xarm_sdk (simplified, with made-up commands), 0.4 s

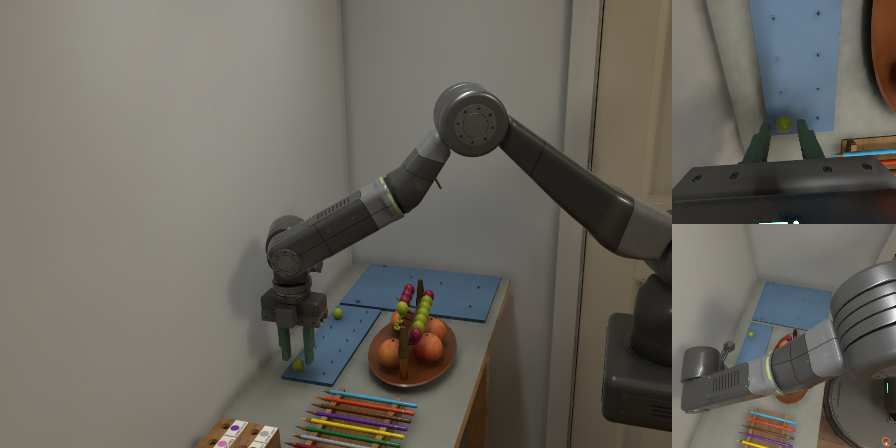R 695 184 42, 0 0 -100, -100 -1 0, 34. Camera 183 1209 703, 36 -87 -34, -93 -37 -5
arm.set_servo_cartesian([695.3, 184.2, 41.5, 179.9, 0.1, -89.2])
arm.set_gripper_position(264)

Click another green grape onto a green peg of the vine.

arm.set_servo_cartesian([695.0, 183.9, 26.2, 179.9, 0.1, -89.2])
